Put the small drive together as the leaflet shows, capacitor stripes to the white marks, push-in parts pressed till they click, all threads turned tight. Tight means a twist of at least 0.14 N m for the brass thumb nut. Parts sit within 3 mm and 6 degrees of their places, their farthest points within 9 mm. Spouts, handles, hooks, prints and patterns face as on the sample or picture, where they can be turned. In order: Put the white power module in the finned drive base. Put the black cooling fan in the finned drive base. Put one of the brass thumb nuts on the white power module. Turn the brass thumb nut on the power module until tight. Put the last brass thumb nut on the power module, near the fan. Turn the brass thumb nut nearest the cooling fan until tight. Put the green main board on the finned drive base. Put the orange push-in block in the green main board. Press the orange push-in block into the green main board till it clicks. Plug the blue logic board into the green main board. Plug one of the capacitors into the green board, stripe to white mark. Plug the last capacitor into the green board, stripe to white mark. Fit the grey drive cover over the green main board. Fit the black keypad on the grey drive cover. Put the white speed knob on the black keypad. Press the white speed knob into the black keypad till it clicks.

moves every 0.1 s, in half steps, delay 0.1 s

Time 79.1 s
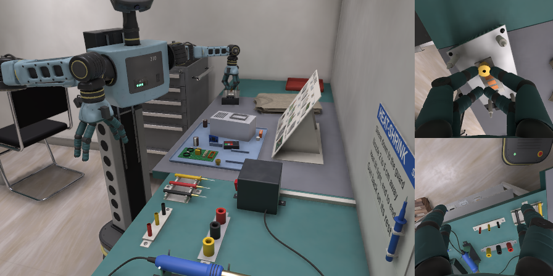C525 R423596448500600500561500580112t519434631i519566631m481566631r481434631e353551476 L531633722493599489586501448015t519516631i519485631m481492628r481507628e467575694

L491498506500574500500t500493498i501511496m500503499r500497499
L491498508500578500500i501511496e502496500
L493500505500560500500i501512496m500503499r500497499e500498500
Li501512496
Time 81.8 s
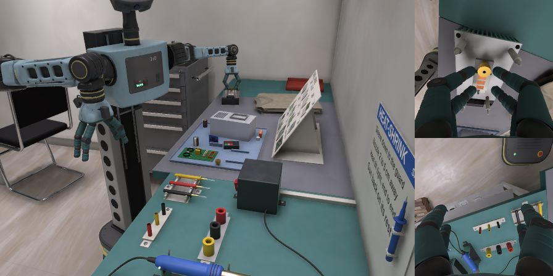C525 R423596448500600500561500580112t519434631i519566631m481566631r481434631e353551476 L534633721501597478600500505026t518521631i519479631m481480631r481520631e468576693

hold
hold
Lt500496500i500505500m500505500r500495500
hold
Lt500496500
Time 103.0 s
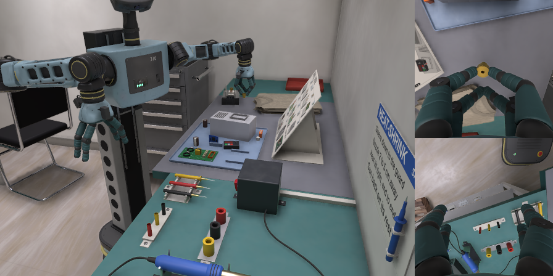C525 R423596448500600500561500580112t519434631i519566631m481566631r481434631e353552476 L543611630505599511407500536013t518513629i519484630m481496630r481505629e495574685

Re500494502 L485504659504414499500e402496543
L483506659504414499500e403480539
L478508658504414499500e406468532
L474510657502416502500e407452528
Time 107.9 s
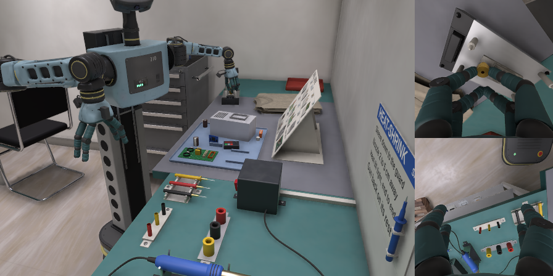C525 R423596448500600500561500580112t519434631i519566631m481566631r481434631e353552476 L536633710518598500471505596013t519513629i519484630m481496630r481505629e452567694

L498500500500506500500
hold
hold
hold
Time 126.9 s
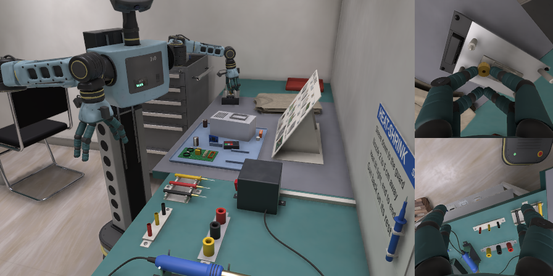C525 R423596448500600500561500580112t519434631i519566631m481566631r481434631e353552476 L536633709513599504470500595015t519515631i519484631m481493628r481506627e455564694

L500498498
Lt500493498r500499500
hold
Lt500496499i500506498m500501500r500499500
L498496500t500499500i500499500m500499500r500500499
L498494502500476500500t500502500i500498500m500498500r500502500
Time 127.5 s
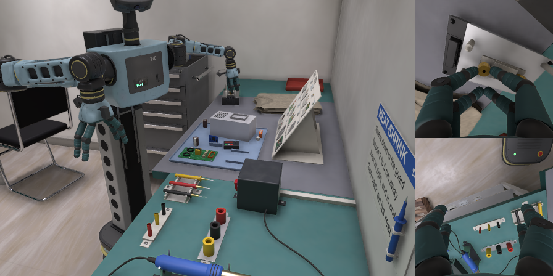C525 R423596448500600500561500580112t519434631i519566631m481566631r481434631e353552476 L536633709513599503476500597016t519516631i519484631m481493628r481507628e455564694

L495496509500434500500t500504500i500496500m500496500r500504500e500496500
L492496514500394500500t500504499i500496499m500495500r500505500e506496501
L489498516500368500500i500497500m500494501r500505501e508494501
L487498517500358500500t500502500i500498500m500492502r500507502e508494501
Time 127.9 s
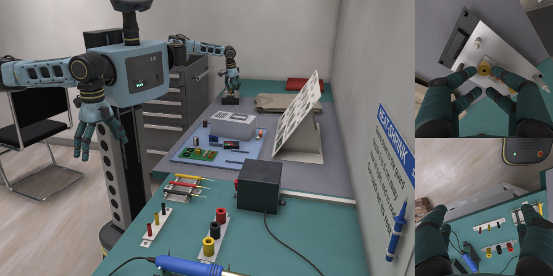C525 R423596448500600500561500580112t519434631i519566631m481566631r481434631e353552476 L535632711511599508437500577025t519520630i519480631m481488628r481512628e455564694

L482500513502356500500m500492502r500508502e510492500
L479500510502356500500m500493502r500507502e510492500
L476500504502354500500e510494500
L478498500500354500500m500497501r500503501e516500501
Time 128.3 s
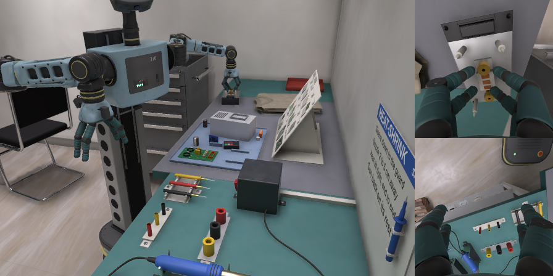C525 R423596448500600500561500580112t519434631i519566631m481566631r481434631e353552476 L532633713502599514400500510026t519521631i519479631m481480630r481519630e457562694

L477498496500354500500r500502501e516502501
L480500491500354500500e516506501
L481504485500356500500e510504500
L487504484500376500500t500495500i500504500m500504500r500495500e510504500
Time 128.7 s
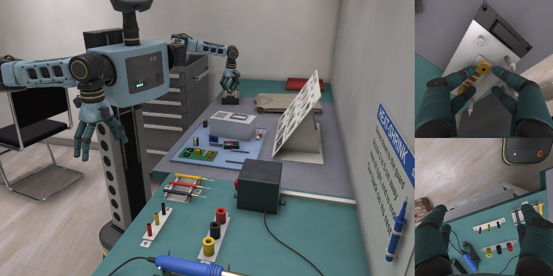C525 R423596448500600500561500580112t519434631i519566631m481566631r481434631e353552476 L529633712493599511417500444026t519521631i519479631m481479631r481521631e459563695

L492504489500414500500r500495500e508504501
L497502492500452500500t500495500i500504500m500504500r500495500e508504501
Lt500499500i500502500r500499500e500504500
L500500502500516500500t500494498i500510497m500510497r500490497
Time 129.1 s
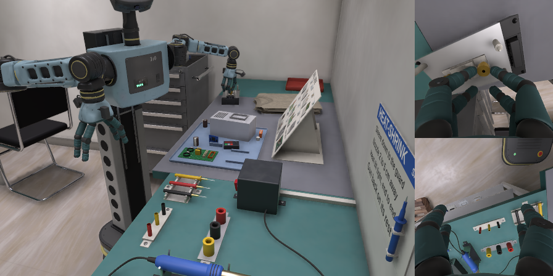C525 R423596448500600500561500580112t519434631i519566631m481566631r481434631e353552476 L528633710488599507452500412018t519517631i519482631m481483631r481517631e460563695

L504498510500566500500t500485494i500523490m500522490r500478490
L509498515500610500500t500480490i500531483m500529484r500471483
L513498514500636500500t500483492i500527486m500519490r500481489
L516498511500644500500t499484493i500524488m500514493r500486492e484496499
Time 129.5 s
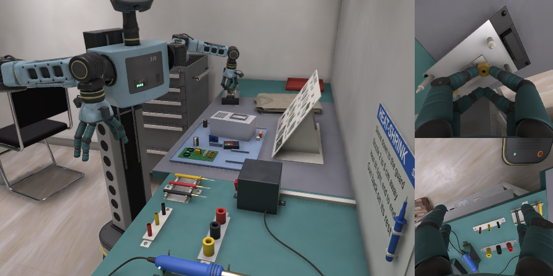C525 R423596448500600500561500580112t519434631i519566631m481566631r481434631e353552476 L529633712492599511419500441013t519515630i519485630m481494627r481505627e460562695

L518498509500646500500t499486495i500522490m500511495r500488495e482502499
L521498504500646500500i500521491m500510495r500490495e482506499
L522498500500648500500t500487495i500519492m500509496r500491496
L522498496500648500500t500488496i500517493m500507497r500493497
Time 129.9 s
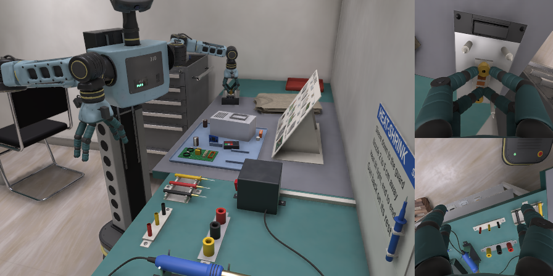C525 R423596448500600500561500580112t519434631i519566631m481566631r481434631e353552476 L533633712502599513401500517014t519515630i519485630m481494627r481505627e457563694

L519498491500648498500t500490496i500515494m500505498r500495497
L516498487500648498500t500491497i500514495m500504499r500496498e490510500
L511500482500648498500t500492497i500512496m500502499r500497499e486514498
L507500483500624500500t500493498i500511496r500498500
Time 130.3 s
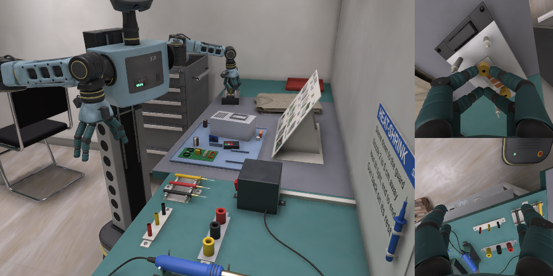C525 R423596448500600500561500580112t519434631i519566631m481566631r481434631e353552476 L535633711511599508436500577015t519515631i519484631m481493628r481506628e456563694

L504498487500580500500i500511496m500501500r500499500
Lt500494498i500510497m500501500
Lt500494498i500509497m500499500r500500499
L500500498500504500500t500495498i500507497m500499500r500501500
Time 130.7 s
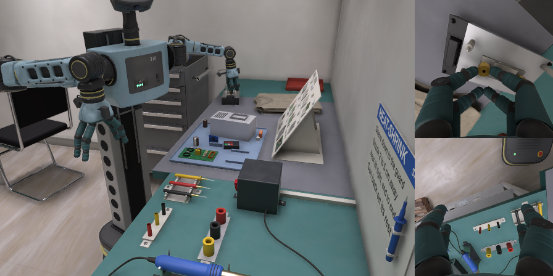C525 R423596448500600500561500580112t519434631i519566631m481566631r481434631e353552476 L536633709513599503475500597015t519516631i519484631m481493628r481507628e455564694

Lt500495499i500506498m500498501r500502501
Li500507498
Lt500495499i500506498m500501500r500499500
L498496500t500498499i500502499m500501499r500499499
L498496500500492500500t500501500i500499500m500500499r500500499
L497494507500456500500t500503500i500497500m500497500r500503500
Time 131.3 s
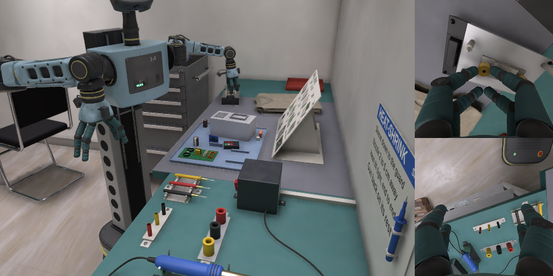C525 R423596448500600500561500580112t519434631i519566631m481566631r481434631e353552476 L536633709513599503476500597016t519516631i519484631m481492629r481508629e455564694

L496496511500414500500t500505500i500495500m500494501r500506501
L491496516500378500500t500505500i500495500m500491502r500510502e508490501
L487498517500362500500t500503500i500497500m500491502r500510502e508494501
L484498515502356500500m500492502r500508502e508498501
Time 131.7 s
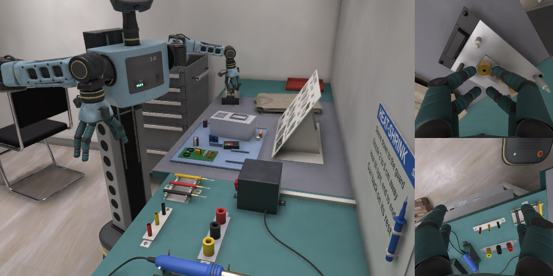C525 R423596448500600500561500580112t519434631i519566631m481566631r481434631e353552476 L535633711510599508437500577027t519522631i519479631m481485629r481514629e456563694

L482500511502356500500r500505501
L479500506502354500500r500503501
L476500502500354500500
L477498498500354500500m500499500
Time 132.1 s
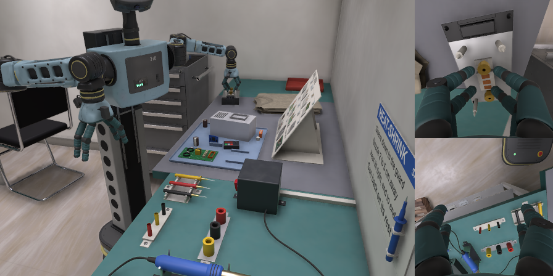C525 R423596448500600500561500580112t519434631i519566631m481566631r481434631e353552476 L533633713503599513402500520028t519522631i519478631m481479631r481520631e457562694

L479498494500354500500r500501500e510502500
L482502487500354500500e510506500
L485504484500362500500t500494500i500505500m500505500r500495500e508512501
L490504488500396500500
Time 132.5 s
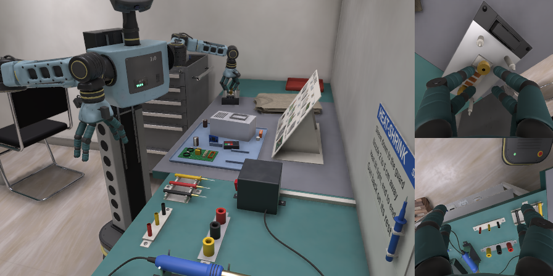C525 R423596448500600500561500580112t519434631i519566631m481566631r481434631e353552476 L529632712493599511417500444028t519522631i519478631m481479631r481521631e459562695

L495502493500434500500t500494500i500505500r500495500
Lt500497499i500504499m500503499r500496499
L498500498500494500500t500490496i500514495m500514495r500486495
L501500504500540500500t500484492i500523489m500522489r500478489
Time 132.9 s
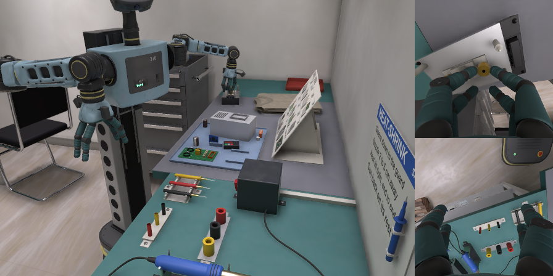C525 R423596448500600500561500580112t519434631i519566631m481566631r481434631e353552476 L528633710488599506452500412017t519516631i519483631m481484630r481515631e460563695

L506500511500588500500t500485493
L511500514500624500500t500487495i500521491m500511495r500489495
L515498514500642500500i500520492m500508497r500492497e490496500
L518498511500646500500t499488496i500519492e488502500
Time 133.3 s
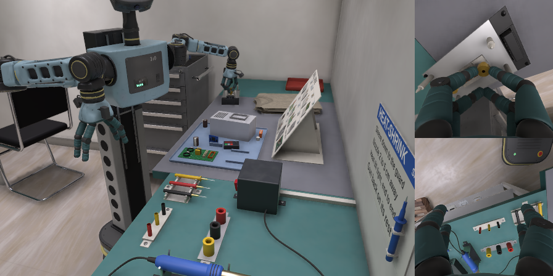C525 R423596448500600500561500580112t519434631i519566631m481566631r481434631e353552476 L529633712492599511419500441014t519514630i519484630m481494627r481505627e459562695

L521498506500648500500t499489496i500518493m500507497r500493497e484502499
L523500502500648500500i500516493m500506497r500494497e484502499
L522500498500648498500t500490497i500514495m500504498r500496498e484504499
L521498492500646498500t500491497i500512496m500503499r500497499e484504499
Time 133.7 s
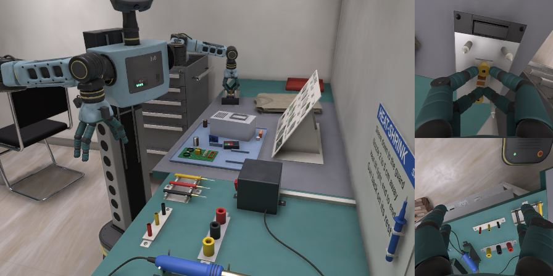C525 R423596448500600500561500580112t519434631i519566631m481566631r481434631e353552476 L532633712501599513400500507014t518515631i519484630m481494627r481506627e458562695

L518500489500646498500t500492497m500502499r500498499e490508500
L515500483500648500500t500493498i500511496m500501500r500499500e492508499
L511500482500640500500i500509497m500500501r500501500e490512500
L506500485500604500500t500494498m500499500
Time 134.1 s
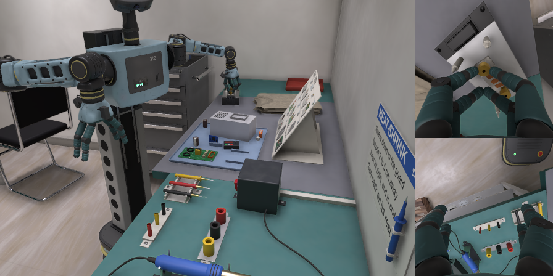C525 R423596448500600500561500580112t519434631i519566631m481566631r481434631e353552476 L535633711511599508436501576015t519515631i519484631m481493628r481506628e456563694

Li500507497m500499500r500501500
Lt500495499i500507498m500498501r500501501
Lm500499501
Lt500494498
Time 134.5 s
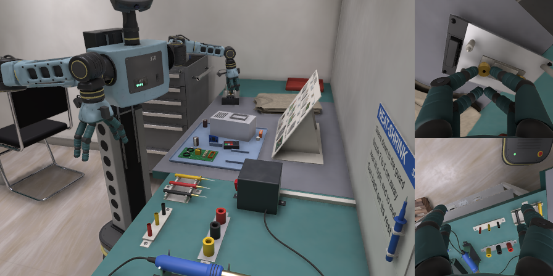C525 R423596448500600500561500580112t519434631i519566631m481566631r481434631e353552476 L536633709513599503476500597016t519516631i519484631m481491629r481508629e455564694

hold
L500498500t500497499i500503499
L500496500t500501500i500500499
L498494502500476500500t500502500i500498500m500498500r500502500
L495496509500434500500t500504500i500496500m500495500r500504500
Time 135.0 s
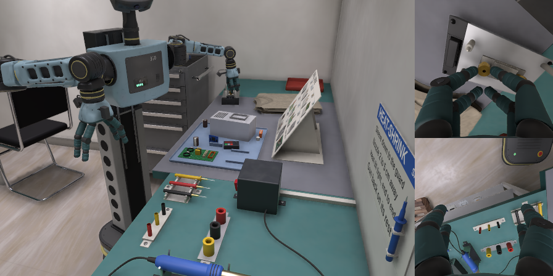C525 R423596448500600500561500580112t519434631i519566631m481566631r481434631e353552476 L536633709513599503474500597019t519518631i519483631m481491629r481509629e455564694

L492496514502394500500t500506500i500494500m500491501r500509501
L489498516502370500500t500504500i500496500m500491501r500510501e508492501
L487498517502360500500m500493501r500508501
L482498513500356498500m500495501r500505501
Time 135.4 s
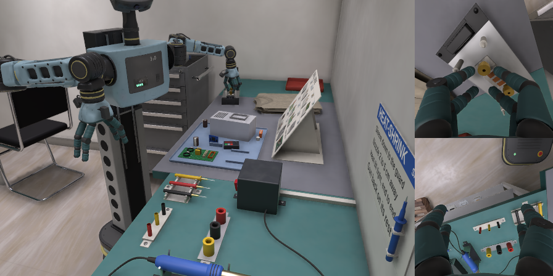C525 R423596448500600500561500580112t519434631i519566631m481566631r481434631e353552476 L535633711509599511423500564028t519523631i519478631m481482630r481518630e456563694

L479498510500354500500t500499500r500503501
L476498504500354500500m500498501e510496500
L478500500500354500500e516500501
L477500496502354500500r500501500e514506502
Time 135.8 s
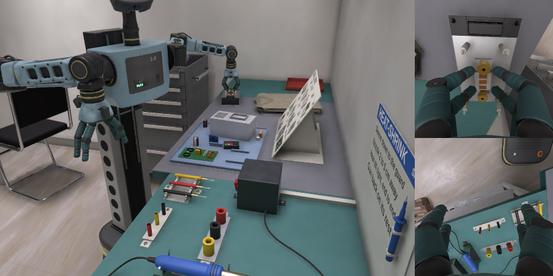C525 R423596448500600500561500580112t519434631i519566631m481566631r481434631e353552476 L532632713500599513400500500027t519522631i519478631m481479631r481521631e458562694

L480502491502354500500e510506500
L483504485500356500500
L487504484500376500500t500494500i500505500m500505500r500495500
L492502489500414500500
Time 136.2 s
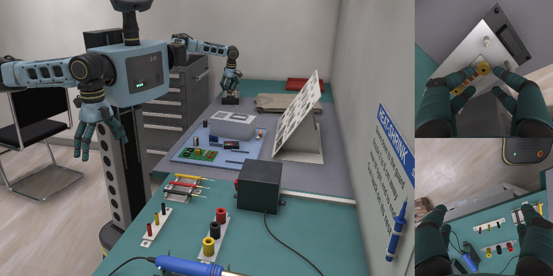C525 R423596448500600500561500580112t519434631i519566631m481566631r481434631e353552476 L528633711490599509436500423025t519520631i519479631m481479631r481521631e460563695

L495500495500454500500t500494500m500505500
L498500498500480500500t500498500i500501500m500501500r500499500
L500500502500516500500t500492497i500511496m500511496r500490496
L503500508500562500500t500486494i500520492m500519492r500481492
